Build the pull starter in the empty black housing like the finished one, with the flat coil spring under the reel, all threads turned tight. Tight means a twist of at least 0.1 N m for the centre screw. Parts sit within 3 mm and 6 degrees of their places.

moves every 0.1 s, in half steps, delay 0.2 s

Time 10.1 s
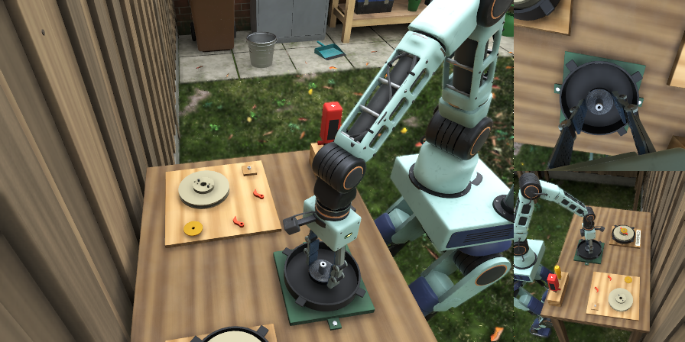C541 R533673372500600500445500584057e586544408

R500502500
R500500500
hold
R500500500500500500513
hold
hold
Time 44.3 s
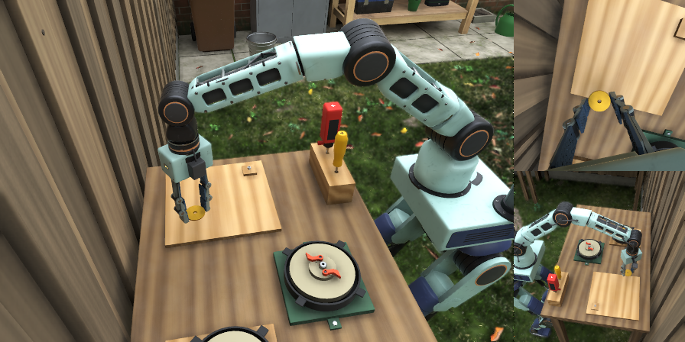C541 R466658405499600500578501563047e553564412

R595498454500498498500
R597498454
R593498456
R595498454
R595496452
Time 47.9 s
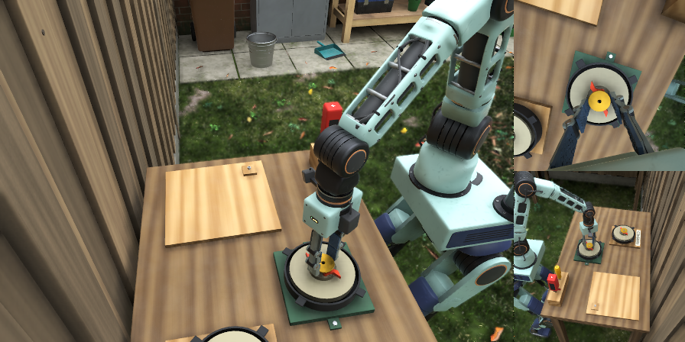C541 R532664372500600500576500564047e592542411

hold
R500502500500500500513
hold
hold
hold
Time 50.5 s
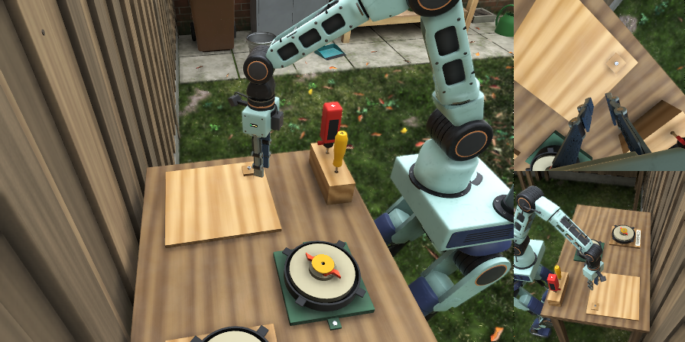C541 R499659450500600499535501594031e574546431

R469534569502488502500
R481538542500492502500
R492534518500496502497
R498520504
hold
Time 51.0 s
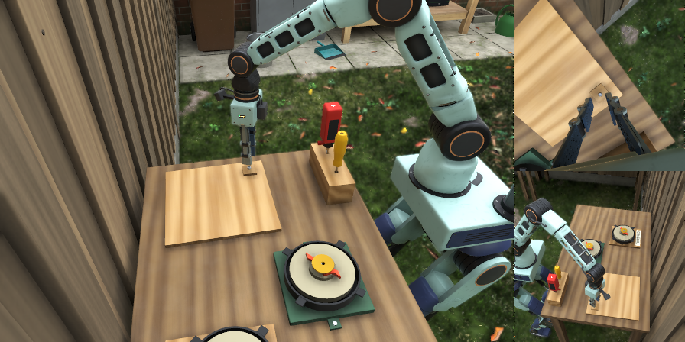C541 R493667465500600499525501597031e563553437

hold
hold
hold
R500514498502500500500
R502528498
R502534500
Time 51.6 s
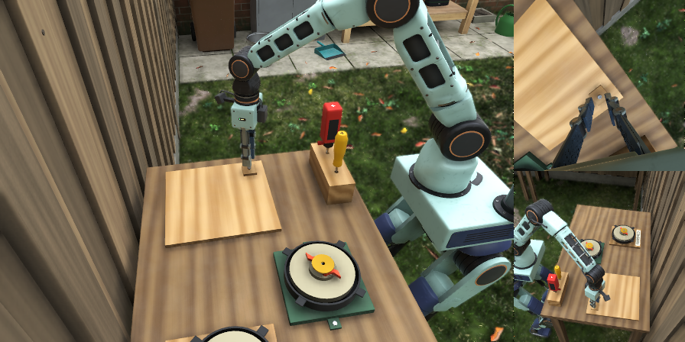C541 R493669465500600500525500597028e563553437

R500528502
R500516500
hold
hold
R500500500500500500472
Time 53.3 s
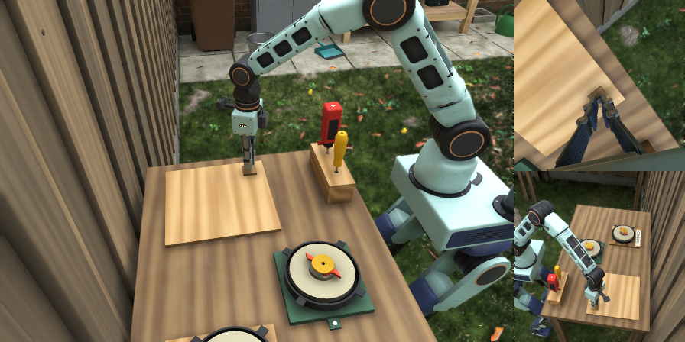C541 R493669464500600500525500597010e565552436

R531448431500494498500
R536474417500492498500
R540492409500492500500
R540500405500490500500
R542498405498490498500
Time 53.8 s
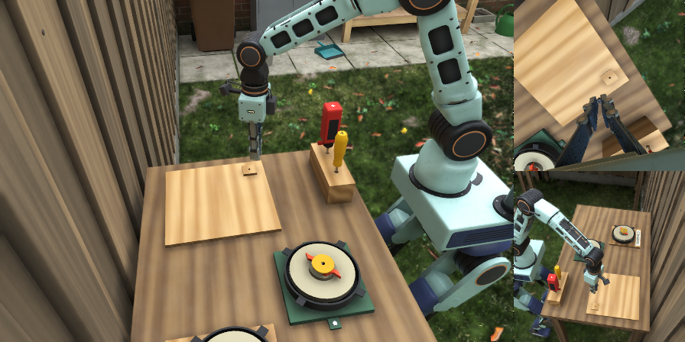C541 R500654449499600501520499598010e578544430

R540498409498492498500
R540498409498492498500
R540498407500492498500
R540498405500490500500
R540498407498490500500
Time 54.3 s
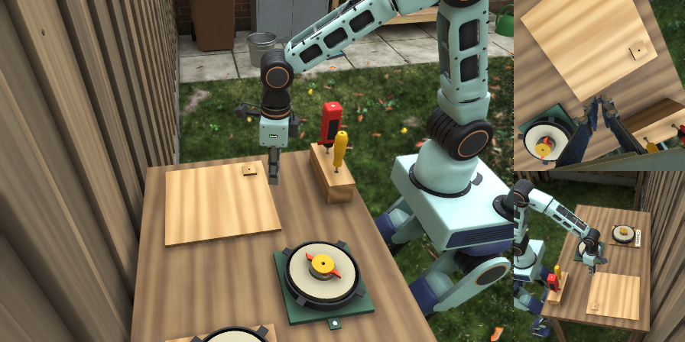C541 R511654422500600500512500599010e589540426

R542498407498492500500
R540498409498492498500
R540498407500490498500
R540498407500490500500
R540500409498492500500
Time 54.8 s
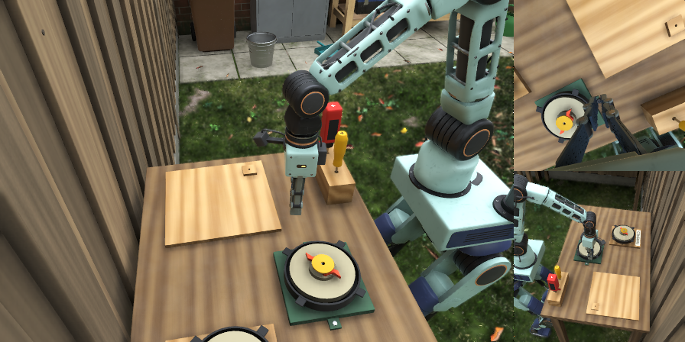C541 R522653396500600500503500600010e594539422

R538506415498492498500
R533514423498492498500
R521520450
R511522474498498500500
R504516492
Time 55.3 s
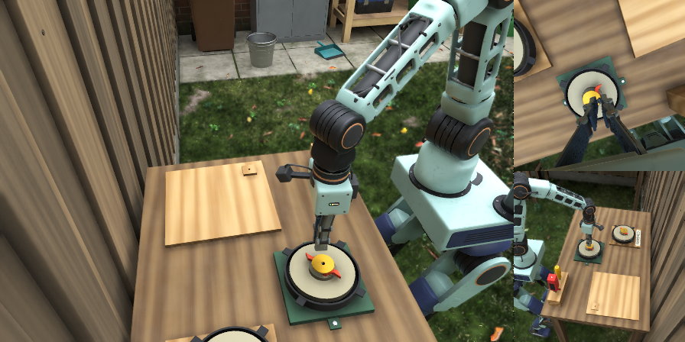C541 R532655373500600501495499600010e593540416

hold
R500500502
hold
hold
R500508502
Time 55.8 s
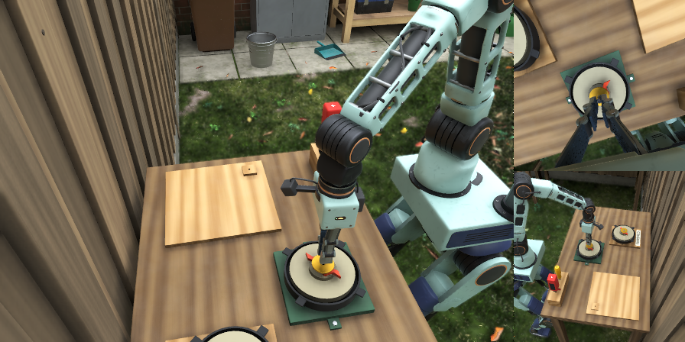C541 R533658372500600500495500600010e593541416

R500514502
R500516502
R500512500
R500510500
R500510500
hold
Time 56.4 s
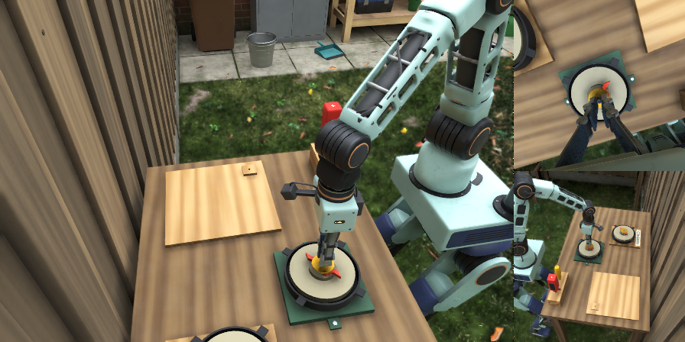C541 R533661372500600500495500600010e591541415

hold
hold
R500500502500500500513
hold
hold
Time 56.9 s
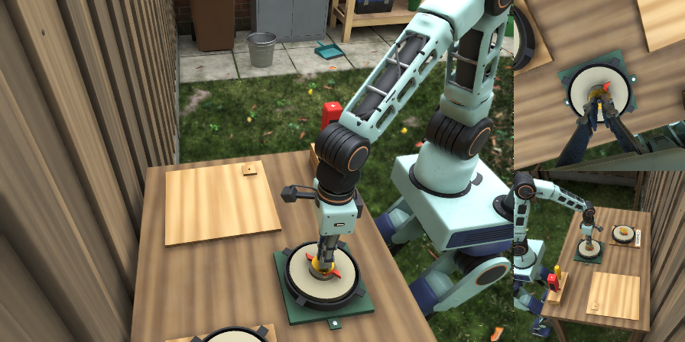C541 R533662372500600500494500600010e591541414

hold
hold
hold
R500480498
R502458502500500500503
R504436520
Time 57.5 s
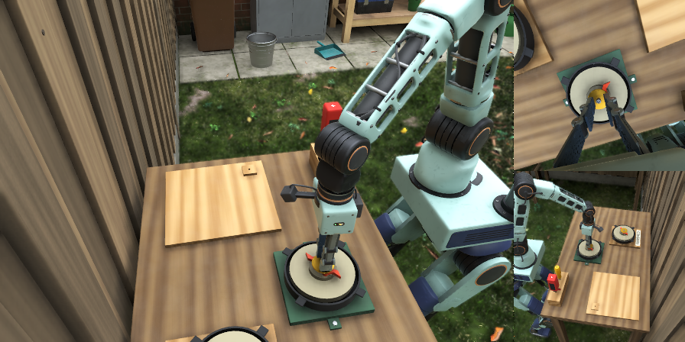C541 R533662372500600500494500600023e592541415

R507424542500498500508
R511432570
R514450588502498498506
R514458596502496498500
R514460596502496500506
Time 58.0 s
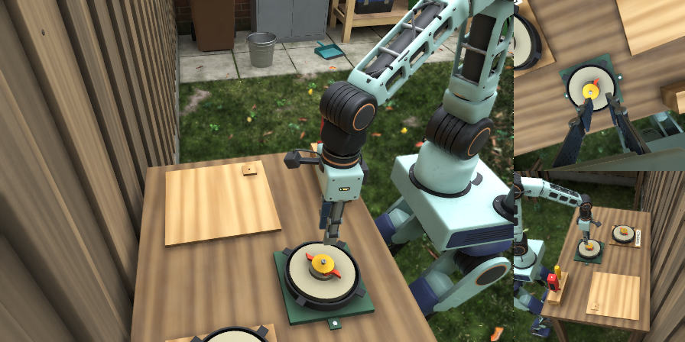C541 R535645383500600499493501600033e605537426

R516458598
R516458598502498498506
R514460598502496498500
R514460598502496498506e543504531
R514460596
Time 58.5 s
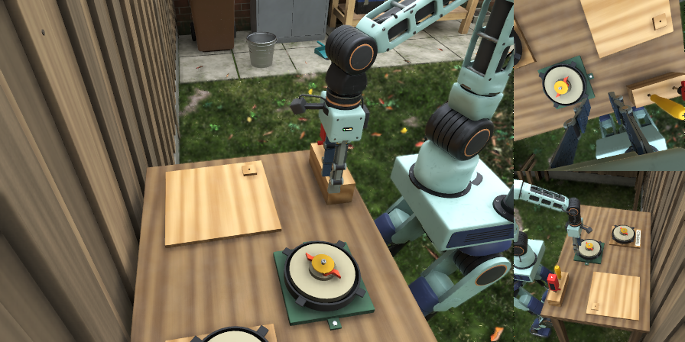C541 R539633410500600499490501600048e621536436

R514460596502496500506
R514460600
R514464598502498500503
R514474600502498498500
R514484604
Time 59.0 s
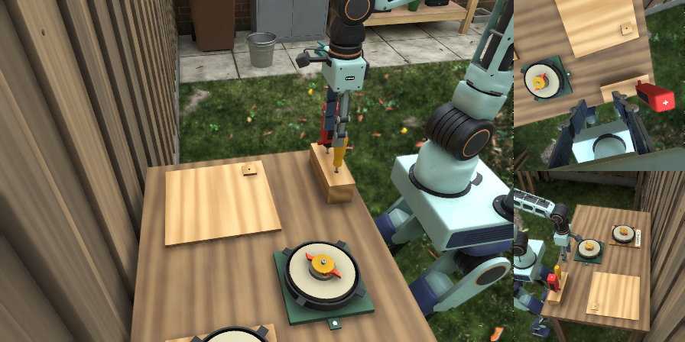C541 R544622437500600499487501599061e631538441

R514494600
R512500590
R509504568
R507504544
R502502522
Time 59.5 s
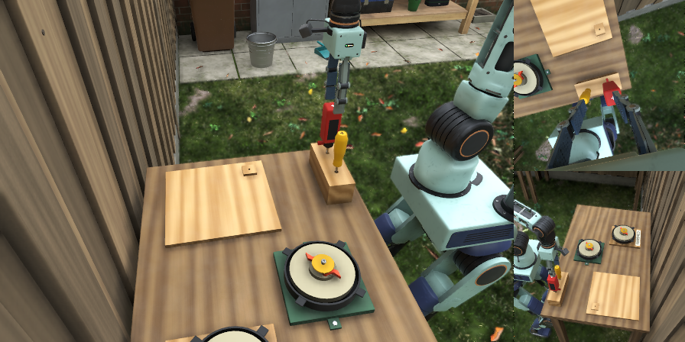C541 R548619463501600499487501599062e632538441

hold
hold
hold
hold
R500518500
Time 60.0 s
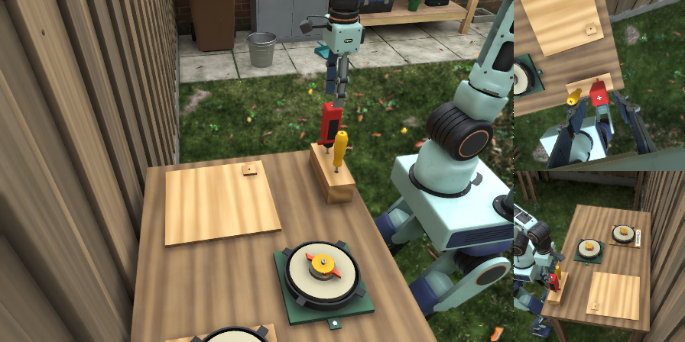C541 R549619467501600500487500599062e631538441

R502538498
R502554498
R500560500
R500564500
R500562500
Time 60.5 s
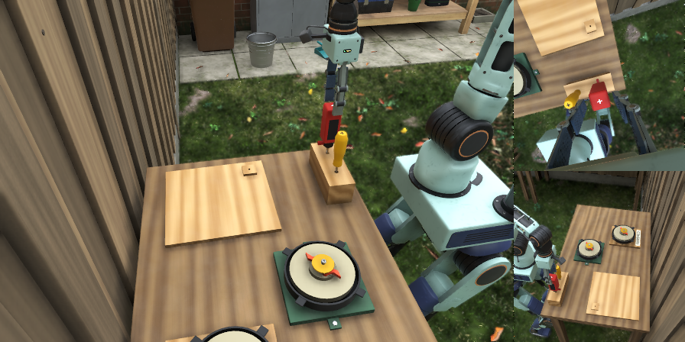C541 R549628467501600500487500599062e629537441

R502552500
R500534502
R500518500
hold
hold
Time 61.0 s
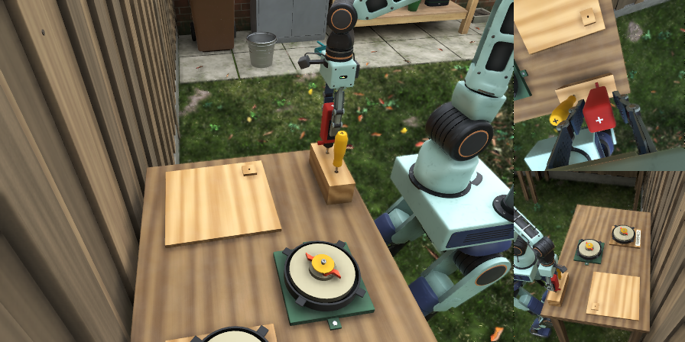C541 R549642467501600500487500599062e624537440

R500498500502500500468
hold
hold
hold
hold
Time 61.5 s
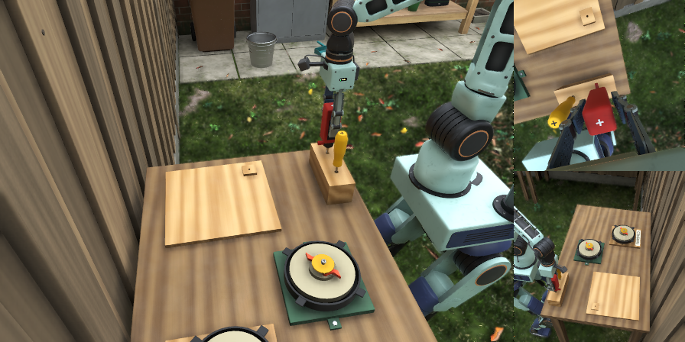C541 R549642467501600501487499599044e624537440

hold
hold
hold
R500466500
R500428500
R500404500
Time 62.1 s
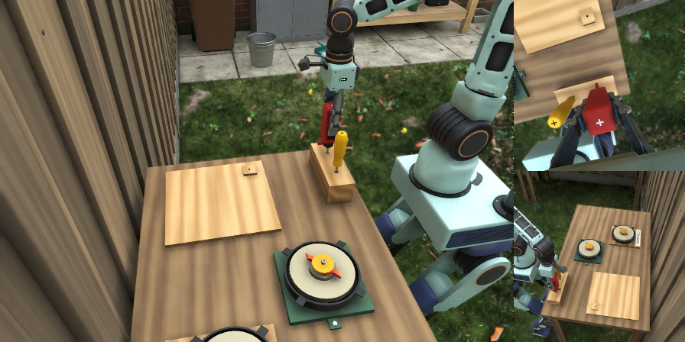C541 R549641467501600501487500599041e626537440

R498398496
R490410476
R481432452
R475454426
R470470411
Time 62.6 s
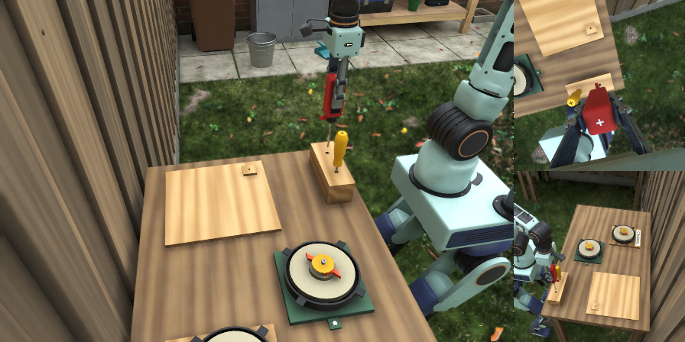C541 R548617463501600501487499599041e632538441

R472480405498500502500
R476488400
R484496400
R486502398
R488506398
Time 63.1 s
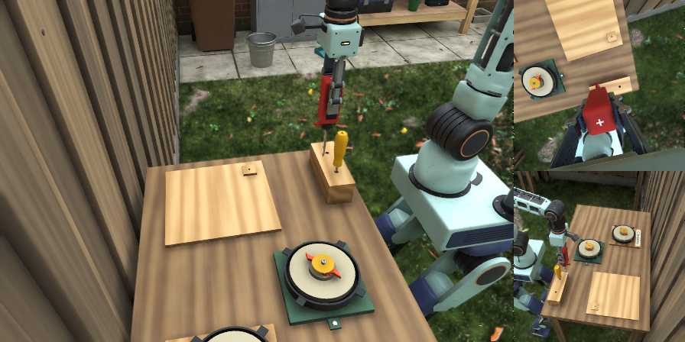C541 R540611438500600501487499599041e627537439

R490508398
R490508396
R490510396
R490510398
R490508400
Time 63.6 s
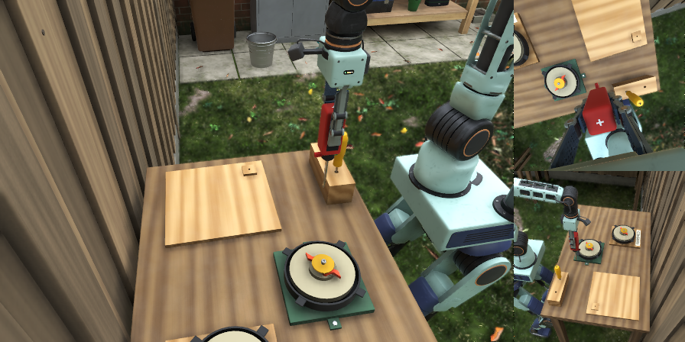C541 R537613407500600501487499599041e619536435

R488508400
R490510398
R490514406
R492516418
R495522448
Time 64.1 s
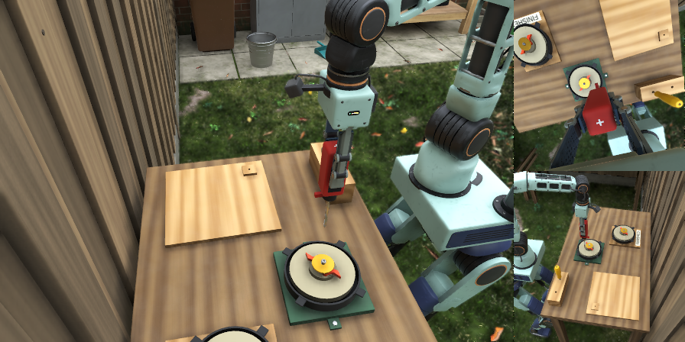C541 R534616382500600501487499599041e607537426

R498524476
R500514494
hold
hold
hold
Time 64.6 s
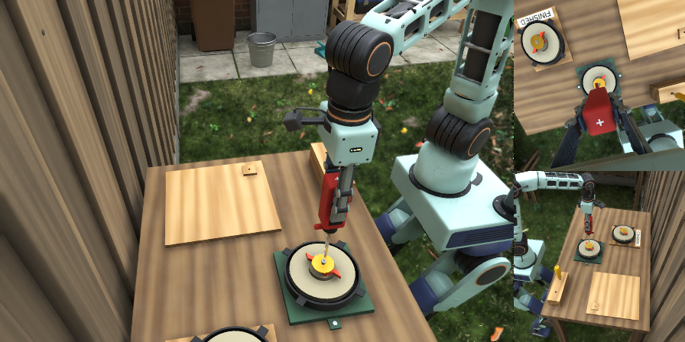C541 R533621371500600500487500599041e603538423

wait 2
R498506500
R498514500
R498514502
R500510502
R502510500
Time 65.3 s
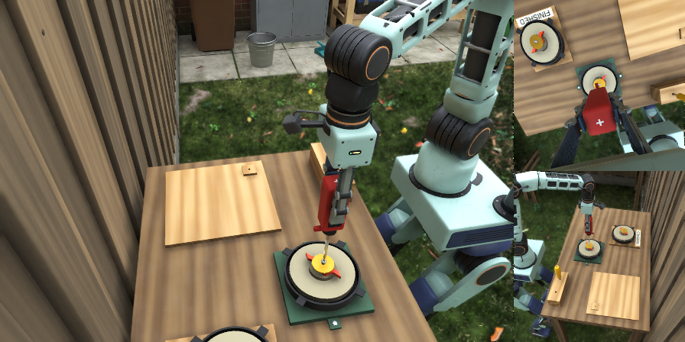C541 R532624372500600500487500599041e602538423

R500512498
R500514498
hold
R500514500
hold
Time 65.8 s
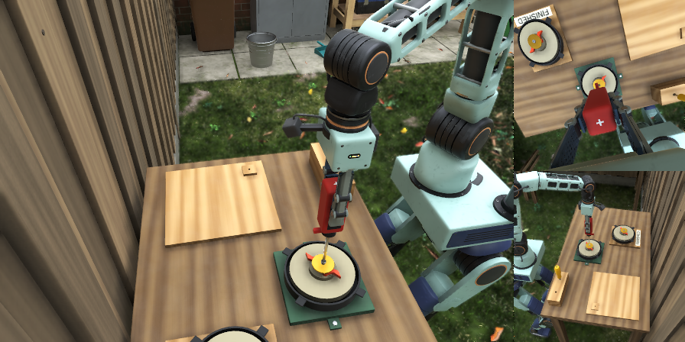C541 R533624372500600500487500599041e602538422

hold
hold
R500514500
hold
R500514500
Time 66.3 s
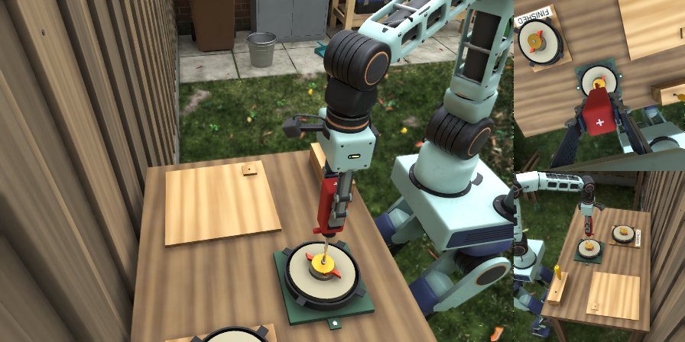C541 R533624372500600500487500599041e602538422

hold
hold
R500514498
hold
hold
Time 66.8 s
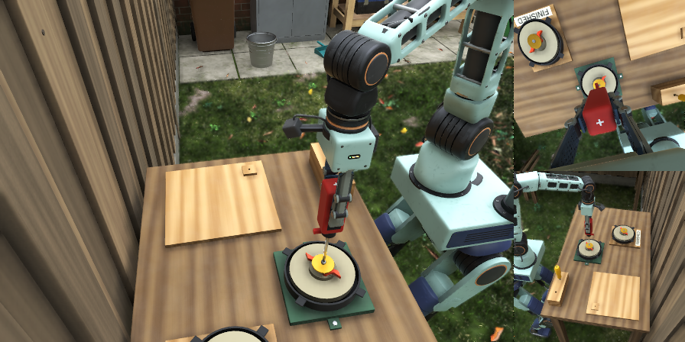C541 R533625372500600500487500599041e602538422

hold
R500514500
hold
hold
hold
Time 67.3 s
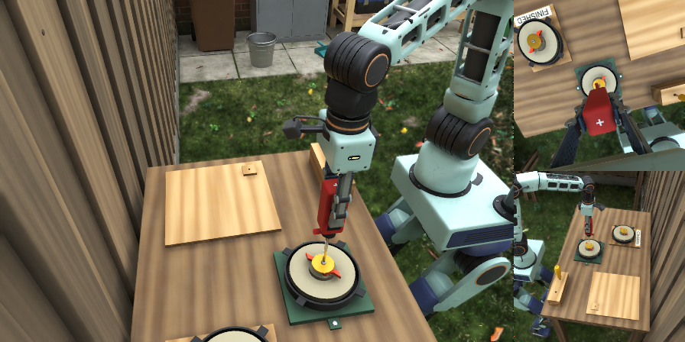C541 R533625372500600500487500599041e602538422

hold
hold
hold
hold
R500512500
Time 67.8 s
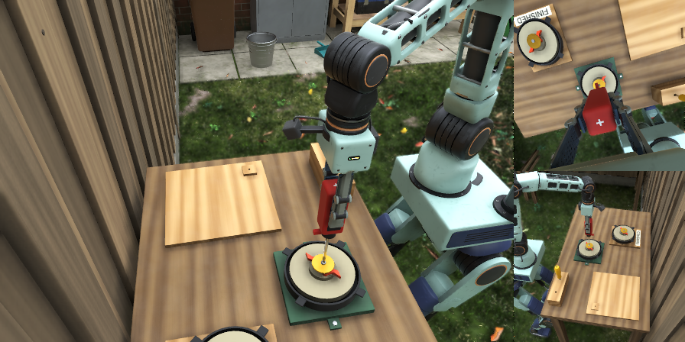C541 R533625372500600500487500599041e602538422

hold
hold
R498512498
hold
hold
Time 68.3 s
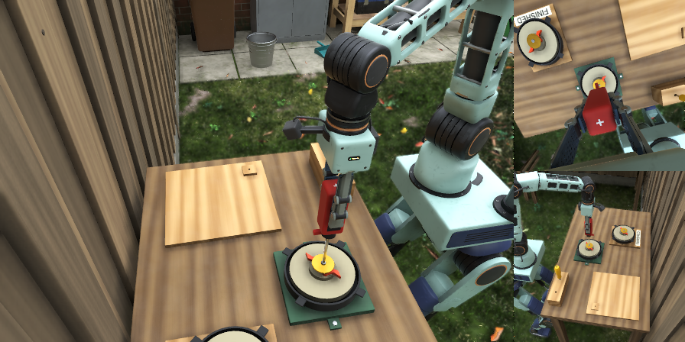C541 R533626372500600500487500599042e602538422

R500512500500500500500
hold
hold
hold
hold
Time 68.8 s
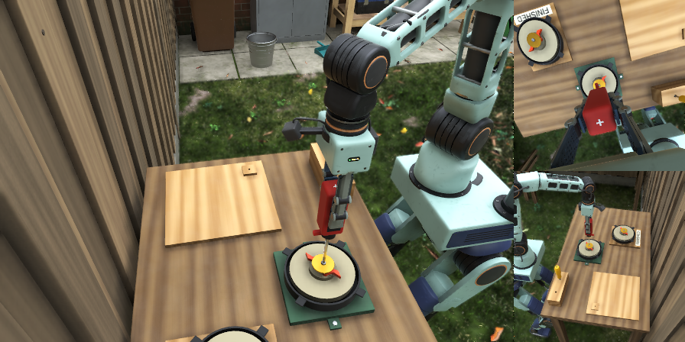C541 R533626372500600500485500599041e602538422

hold
hold
R500494500
R500476504
R501456528
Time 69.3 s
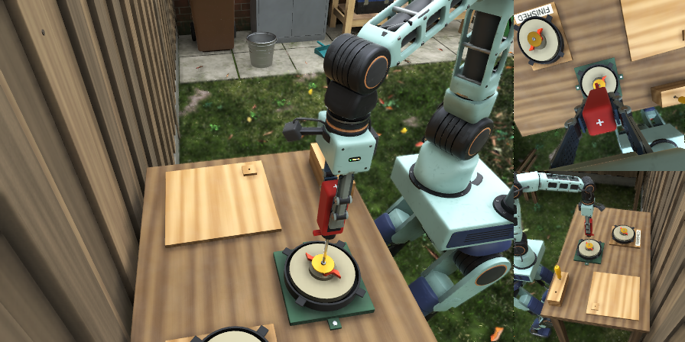C541 R533626372500600500484500599041e602538422

R499436560
R500444590
R498482598
R498492606
R500488608
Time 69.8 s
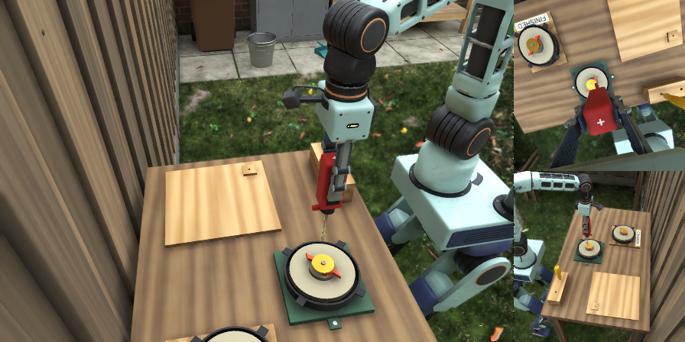C541 R532617389500600500487500599042e610536429

R500488606
R500488604
R500488606
R498488606
R498490606e510500516
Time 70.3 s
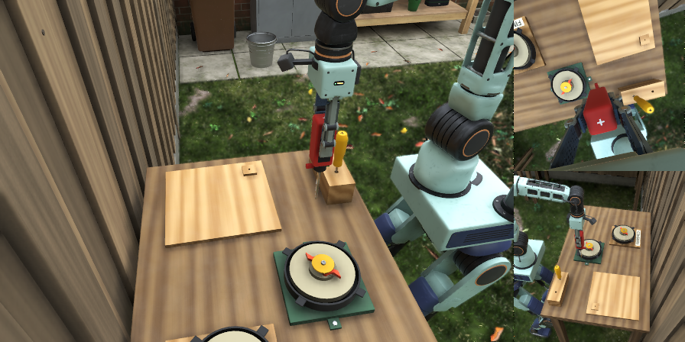C541 R533614415500600500486500599042e619536435

R502492604
R512496604504500500500
R524500604
R538508595
R548518587
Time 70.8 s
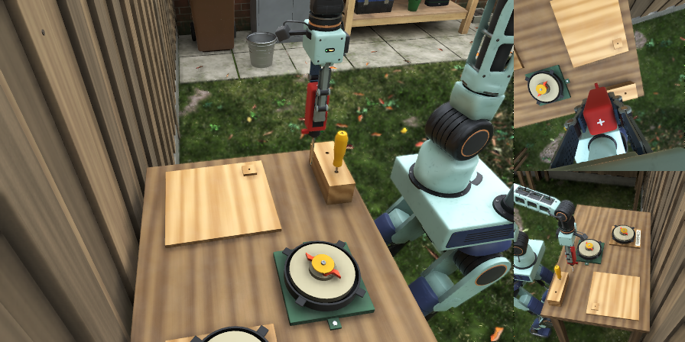C541 R535613447500600501487499599042e623536438

R554526577
R553532563
R537532537
R518530518
R504518506
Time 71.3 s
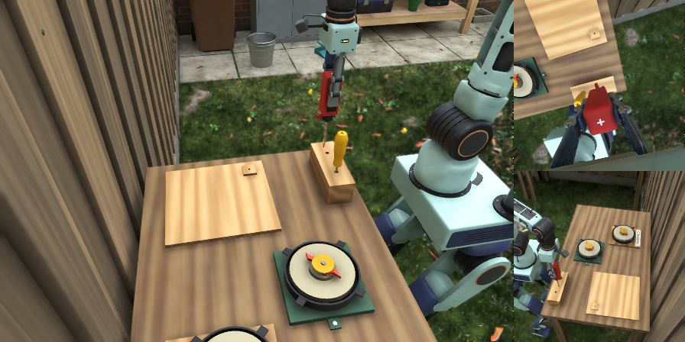C541 R548619465500600501487499599042e632538440

hold
hold
hold
hold
R502506498
R502514498502500500500
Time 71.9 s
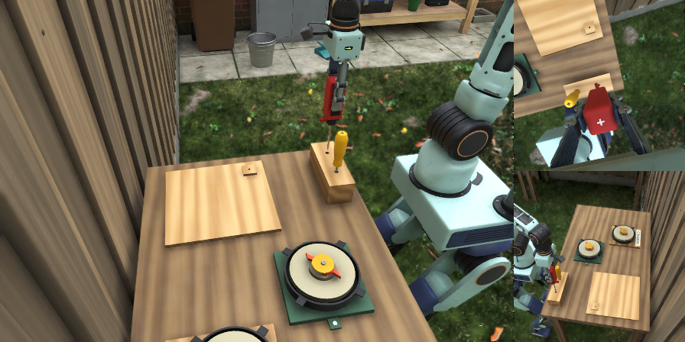C541 R549623467500600501487499599042e632538440

R500518500
R500518500
R500524500
R502528500
R500538500
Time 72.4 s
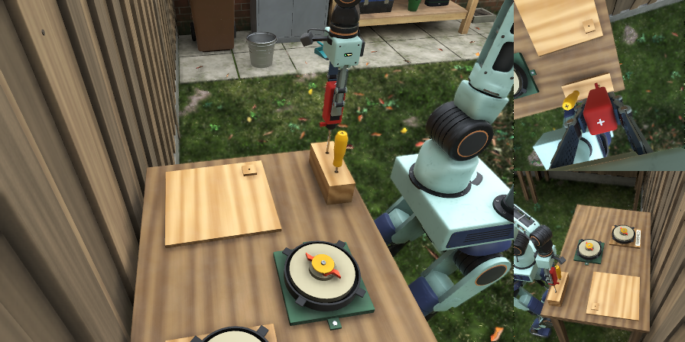C541 R549628466500600502486498599042e630538440

R500546500
R500542500
R500532500
R502520500
R500512500
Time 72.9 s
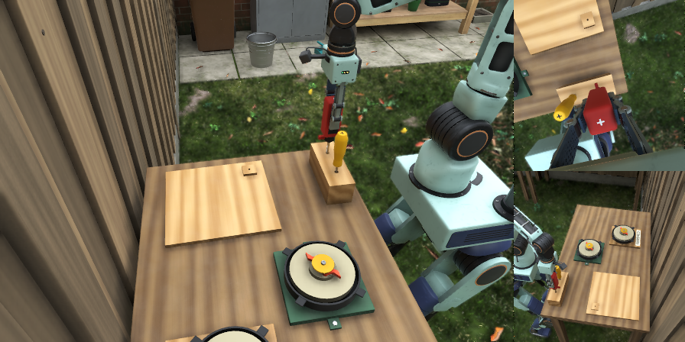C541 R549639466501600502487498599042e626537439

R500506500
hold
hold
hold
R500500500500500500524
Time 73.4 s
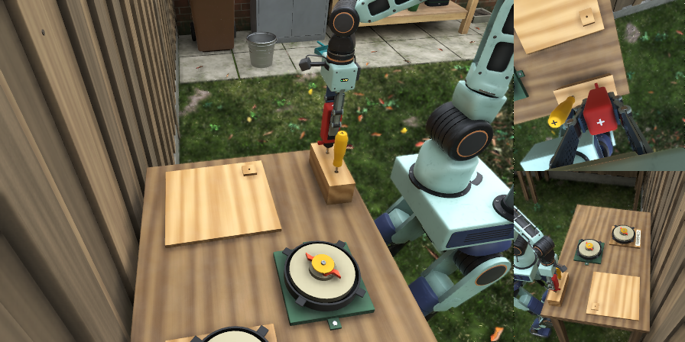C541 R549642467500600502487498599042e625537439

hold
hold
hold
hold
hold
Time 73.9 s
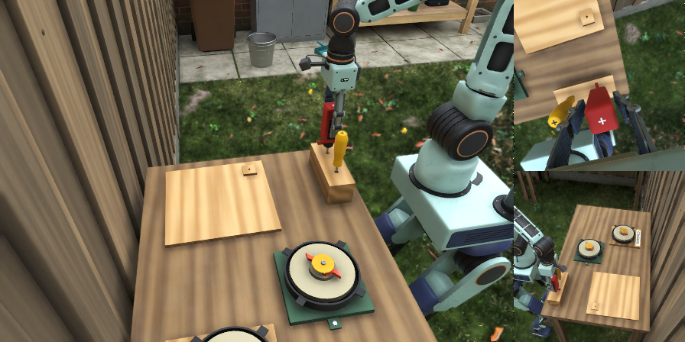C541 R549642467500600502487498599066e625537439

R500490500500500500503
R500470500
R500446498500500500506
R500420498
R500406498500500498505
